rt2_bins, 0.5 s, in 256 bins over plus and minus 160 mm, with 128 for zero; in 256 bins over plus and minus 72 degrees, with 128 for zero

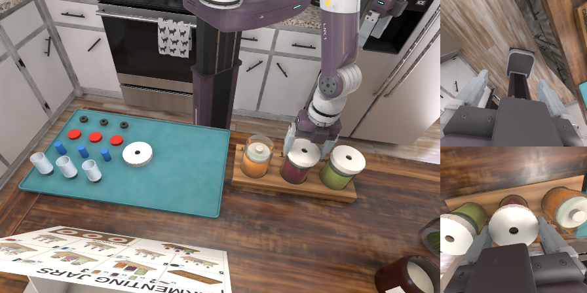R 502 -234 132, 2 0 -100, -71 -70 -1, 86. L 383 154 300, 0 0 -100, 0 -100 0, 94. Base. Camera 664 -715 641, -46 45 -76, 63 77 8

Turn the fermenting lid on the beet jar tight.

0 129 128 127 129 128 40 46 128 128 128 128 128 128 0 128 128 128
